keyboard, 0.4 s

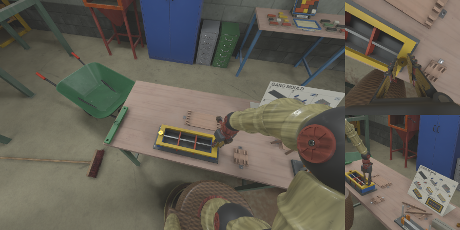R 264 774 283, 0 100 0, 96 0 29, 27. Base. Camera 871, 0 85 53, 100 0 0

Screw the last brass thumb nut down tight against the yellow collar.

> e10 z10
